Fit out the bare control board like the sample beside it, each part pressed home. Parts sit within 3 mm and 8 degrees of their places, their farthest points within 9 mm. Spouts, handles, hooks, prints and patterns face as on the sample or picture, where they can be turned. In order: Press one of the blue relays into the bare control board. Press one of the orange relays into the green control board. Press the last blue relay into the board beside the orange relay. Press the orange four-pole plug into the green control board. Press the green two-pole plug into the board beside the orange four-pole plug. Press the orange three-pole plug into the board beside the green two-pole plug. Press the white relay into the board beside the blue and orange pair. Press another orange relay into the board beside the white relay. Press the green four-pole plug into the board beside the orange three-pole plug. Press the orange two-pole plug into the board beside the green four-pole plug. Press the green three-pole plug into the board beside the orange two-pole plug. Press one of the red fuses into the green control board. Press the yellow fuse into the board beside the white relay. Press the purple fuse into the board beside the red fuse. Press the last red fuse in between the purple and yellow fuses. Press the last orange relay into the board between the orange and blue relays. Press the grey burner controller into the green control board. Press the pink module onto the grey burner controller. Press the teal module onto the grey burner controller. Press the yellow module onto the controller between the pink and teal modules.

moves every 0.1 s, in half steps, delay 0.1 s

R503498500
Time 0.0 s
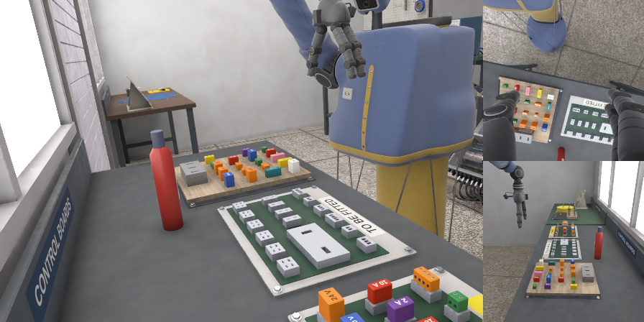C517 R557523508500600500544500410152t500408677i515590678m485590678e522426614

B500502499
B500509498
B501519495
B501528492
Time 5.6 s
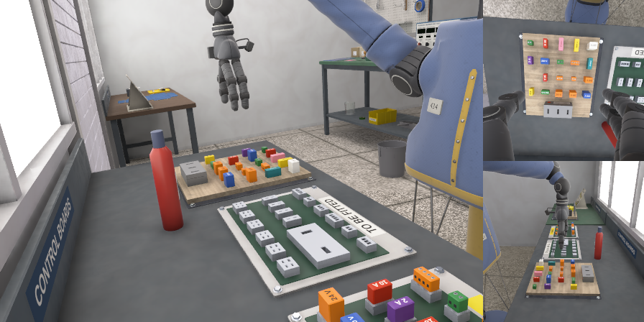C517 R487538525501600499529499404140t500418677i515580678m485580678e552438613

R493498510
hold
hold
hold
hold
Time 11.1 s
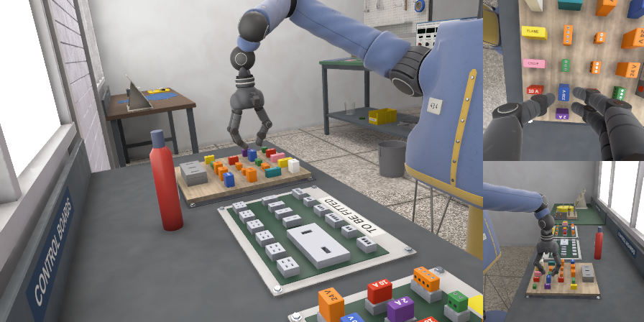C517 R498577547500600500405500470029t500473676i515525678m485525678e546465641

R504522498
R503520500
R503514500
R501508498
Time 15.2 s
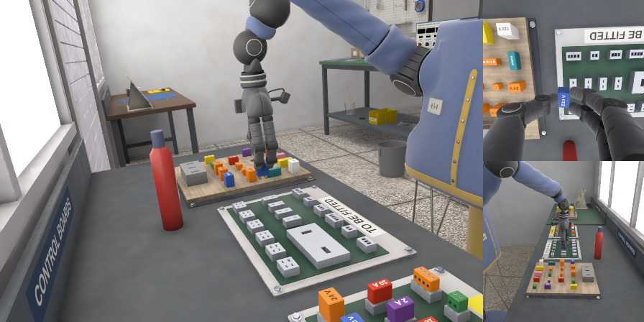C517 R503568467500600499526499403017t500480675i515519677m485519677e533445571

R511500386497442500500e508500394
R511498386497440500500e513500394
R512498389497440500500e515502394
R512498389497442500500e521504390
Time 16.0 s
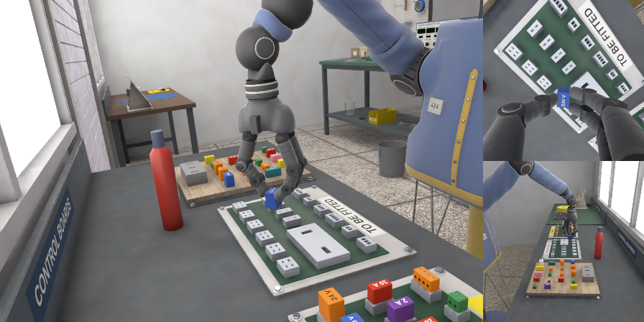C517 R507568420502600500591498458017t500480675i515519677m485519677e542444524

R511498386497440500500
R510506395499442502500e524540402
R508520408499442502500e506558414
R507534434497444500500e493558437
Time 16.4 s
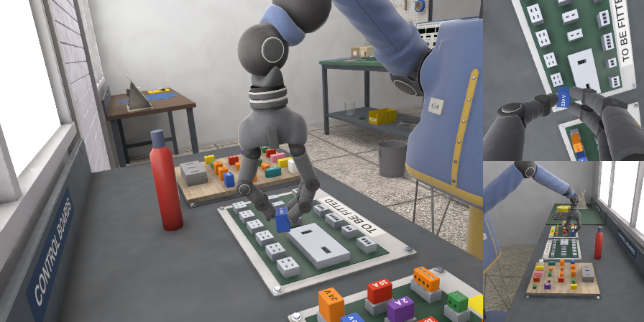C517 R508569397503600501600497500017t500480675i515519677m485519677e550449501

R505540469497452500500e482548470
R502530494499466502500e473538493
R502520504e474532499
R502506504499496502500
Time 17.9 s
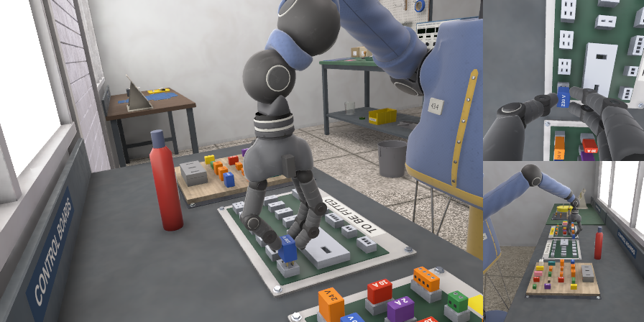C517 R508578391502600501595498530017t500480675i515519677m485519677e546460493

R502498504
R502502501
R502504501
R502504501499500502500
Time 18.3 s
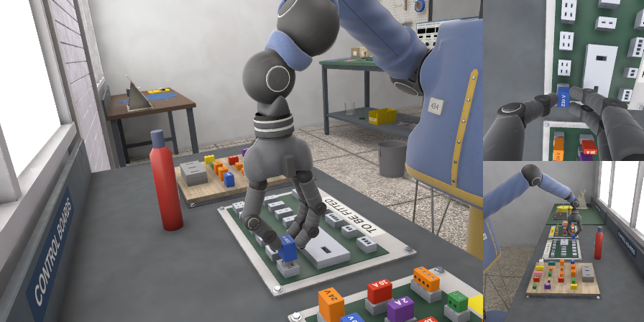C517 R508578392502600501595498531017t500480675i515519677m485519677e545460494

R502506501
R502508501
R503508500
hold
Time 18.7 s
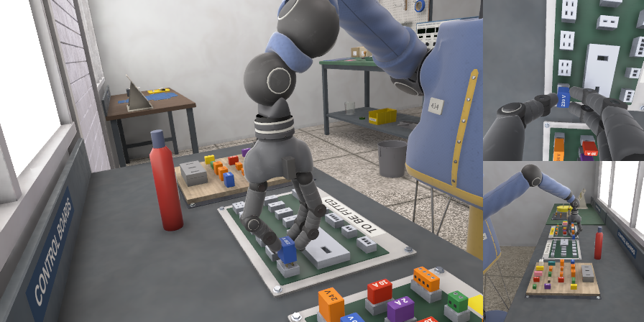C517 R508579392502600501595498531017t500480675i515519677m485519677e545460494

hold
R502506501
R502508501
R502514501
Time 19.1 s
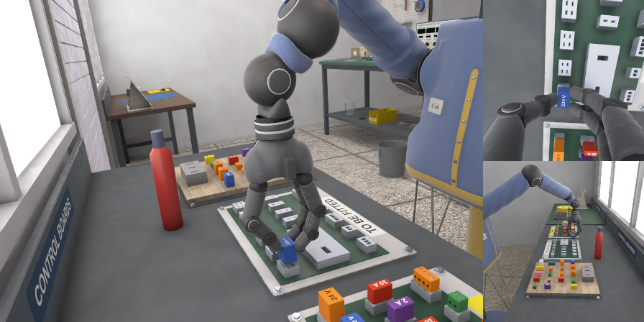C517 R508579392502600501595498531017t500480675i515520677m485519677e545460494

R503522500t500524490i500479492
R503526500
R502530501t500525488i500480492
R502532501
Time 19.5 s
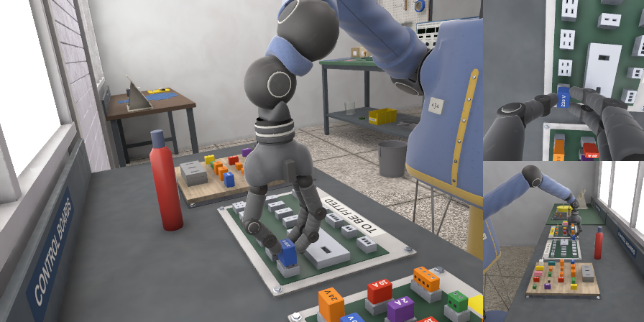C517 R508580392501600500595499531017t500480675i515519677m485519677e544461494

R503526500
R504520501
R504512501
R504506501
R504500501
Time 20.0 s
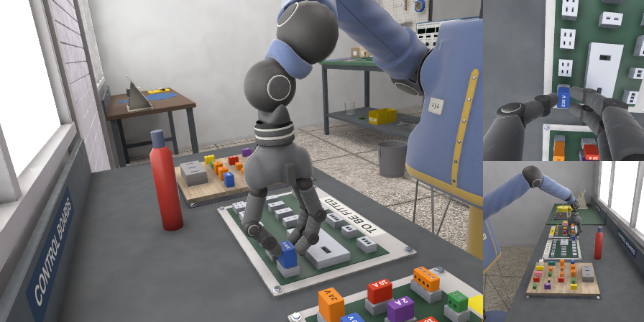C517 R508581392502600500595498531017t500480675i515520677m485519677e544462494

hold
R503500502500500500500
hold
hold
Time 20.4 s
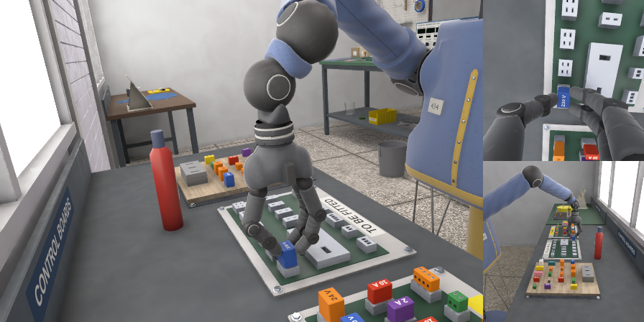C517 R508581392502600501595498531017t500480675i515520677m485519677e544461494

R504498501t500513495i500490497m500490497
Rt500501500i500499500m500499500
R502496501t500499500i500501500m500501500
R502498501t500498500i500502500m500502500
Rt500499499
R502496501
R502488501
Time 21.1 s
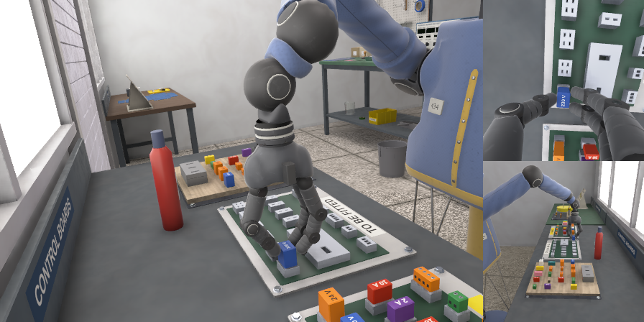C517 R508581392502600501595498531023t500477675i515522677m485522677e544461494

R503478502
R501462516
R499454533t500499501i500501500m500502500
R493464566t500498501i500502500
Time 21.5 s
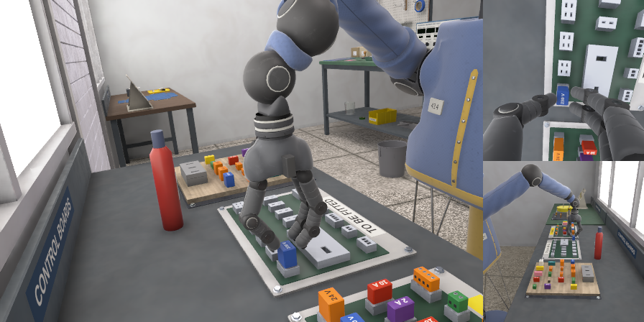C517 R508577393502600501595498531023t500477675i515522677m485522677e545459496

R491480594t500498501m500502500
R488490608500500500500t500498501i500502501m500502501e471470594
R488494611e475472595
R489498610e478478592
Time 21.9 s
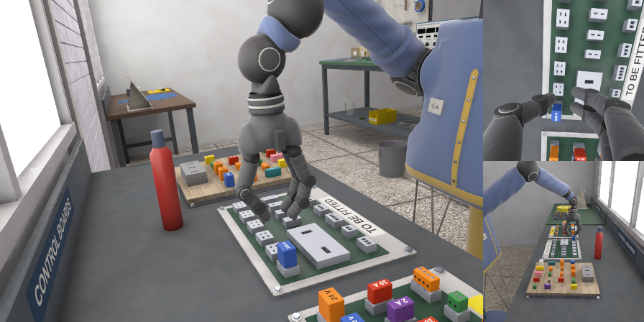C517 R506572413501600500595499531027t500475676i515524678m485524678e540450518

R490498605
R488498604502500501500
R489498607
R488498608e489484590
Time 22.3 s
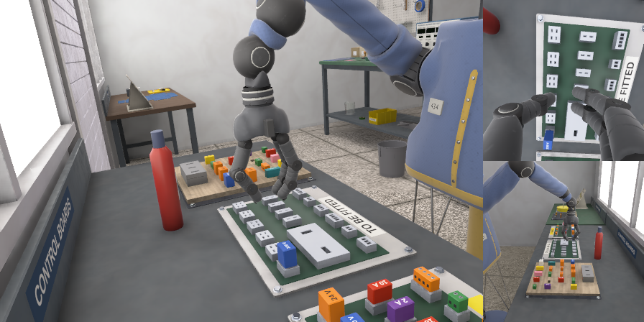C517 R504572432501600500595499531029t500474676i515525678m485525678e537446533

R490496605e494486586
R491496604e497488585
R490498605e499492589
R487496606e502492589
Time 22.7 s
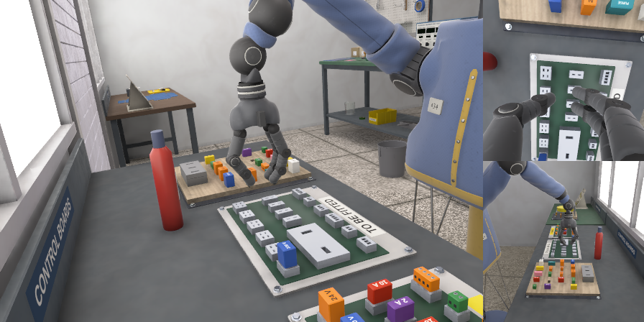C517 R501572455501600500595500531029t500474676i515525678m485525678e535443553

R487496606502500501500e504494588
R490498605e494512596
R491498604e487526603
R489500600e490528598
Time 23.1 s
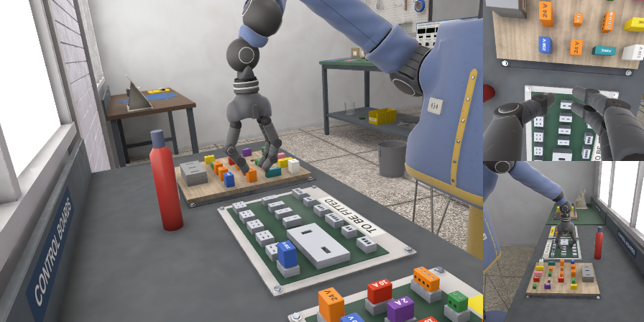C517 R499572478500600500595500531029t500474676i515525678m485525678e536442574

R492502589e485538592
R495510567502502501500e482540571
R498518545
R500518522
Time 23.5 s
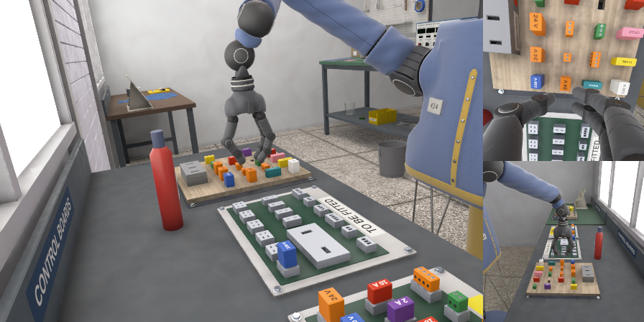C517 R497573497500600499595500531029t500474676i515525678m485525678e534449594

R501512506
hold
hold
hold
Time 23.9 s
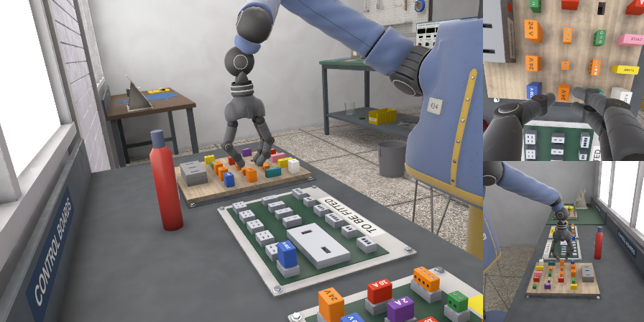C517 R496576500500600500595500531029t500474676i515525678m485525678e533451596

R503498500
hold
R505498496
hold
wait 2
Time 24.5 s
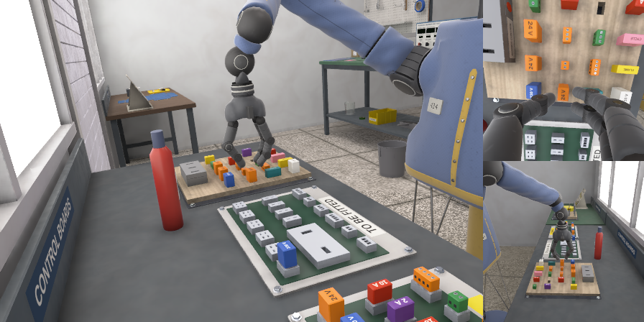C517 R496577500500600500595500530029t500474676i515525678m485525678e533451596

R501506498
R500516500
R500522500
R503520500
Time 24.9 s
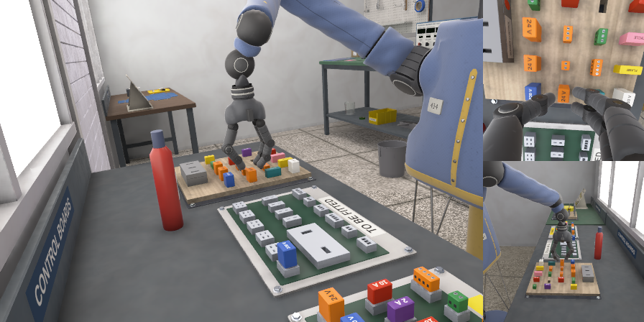C517 R496579500500600500595500531029t500474676i515525678m485525678e532452596

R503516500
R503510500
hold
R504500498
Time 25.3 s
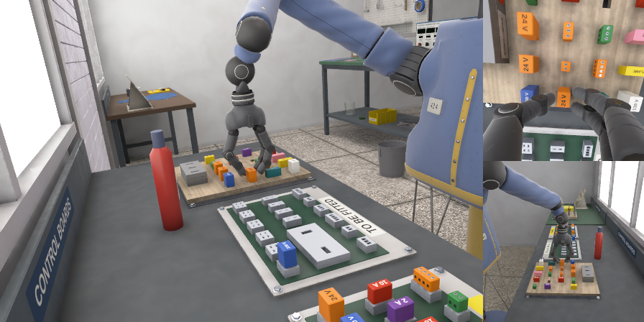C517 R496582500500600500595500531029t500474676i515525678m485525678e530454596

hold
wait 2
Rt500505500i500494500m500494500
hold
Rt500505500i500494500m500494500
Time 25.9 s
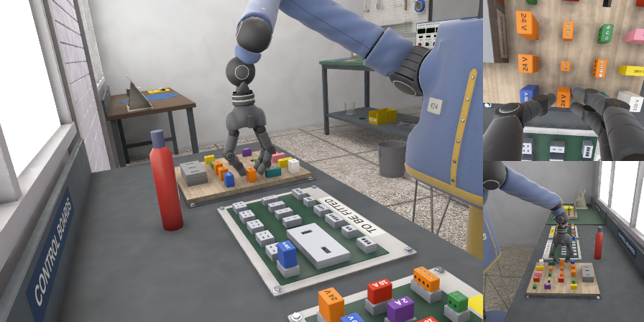C517 R496583500500600500595500531024t500476677i515522679m485522678e530454596

Rt500501500i500499500m500499500
Rt500510496i500492497m500492497
Rt500520491i500484493m500484493
Rt500527487i500478491m500478491
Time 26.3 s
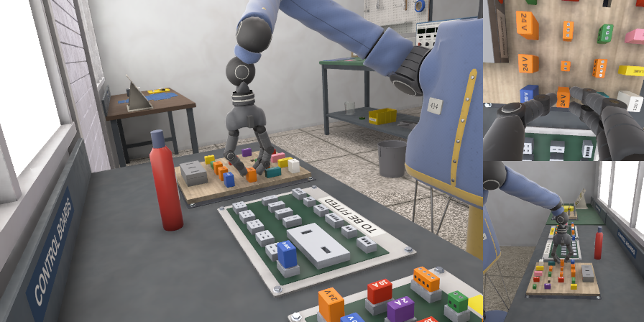C517 R496583500500600500595500531019t500479676i515520678m485520678e530454596

hold
R501492498
R501486498
R503476500
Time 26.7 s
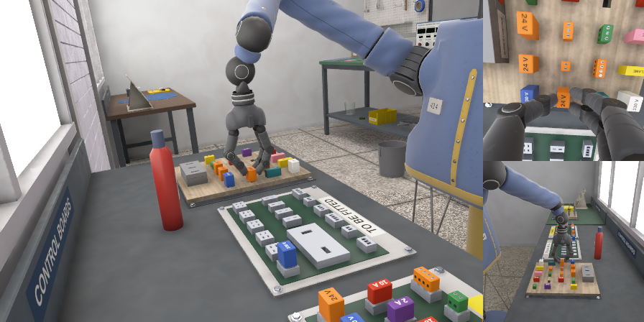C517 R496582500500600500595500531017t500480676i515519678m485519678e530454596

R503468500e512486504
R504462498e515482503
R504458498e515482503
R499458484
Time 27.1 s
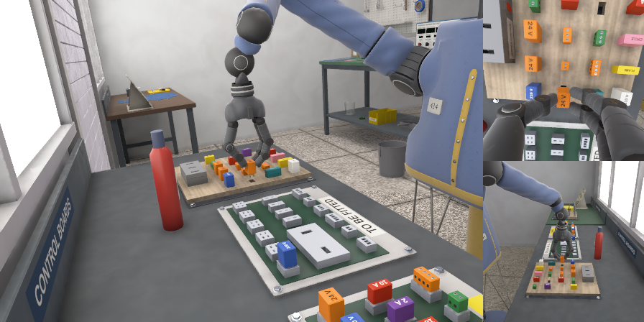C517 R496576500500600500595500531017t500480676i515519678m485519678e533451596

R496466461
R491480435501500498500
R489492422
R486496415e483504420
